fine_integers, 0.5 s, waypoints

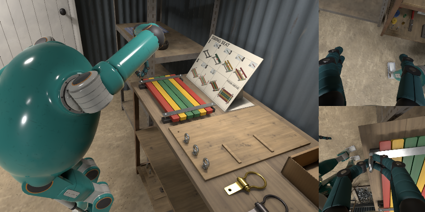R 467 168 912, 0 2 -100, 97 -26 -1, 2, tips 0 -10 145, 12 9 147, -12 9 146. L 163 372 583, 51 0 -86, 0 -100 0, 126, tips 0 75 145, 12 -74 147, -12 -74 147. Base. Camera -69 -817 1441, 47 69 -55, 84 -55 3
46720,16786,91196,-24773,-19051,-123,175,0,-1008,14456,1151,853,14661,-1151,902,14623,16301,37201,58303,30279,-50,8285,12610,0,7513,14545,1151,-7406,14654,-1152,-7406,14654,0,0,0

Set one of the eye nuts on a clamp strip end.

46943,16589,90806,-24821,-19103,-114,0,0,508,13719,1152,-743,13864,-1151,-493,13929,16276,37215,58293,30274,-52,8290,12610,0,7516,14544,1152,-7410,14652,-1151,-7410,14652,1,2,1
